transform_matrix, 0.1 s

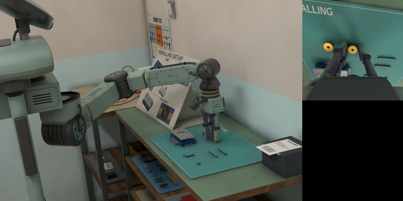R 755 33 28, 0 0 -100, 12 -99 0, 31. Camera 111 -1446 638, 26 92 -27, 95 -30 -11
matrix: 0.993 0.121 0.000 0.755 0.121 -0.993 -0.003 0.033 -0.001 0.003 -1.000 0.028; gripper: 0.031

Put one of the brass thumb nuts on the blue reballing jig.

matrix: 0.993 0.122 0.000 0.755 0.122 -0.993 -0.003 0.033 0.000 0.003 -1.000 0.028; gripper: 0.021
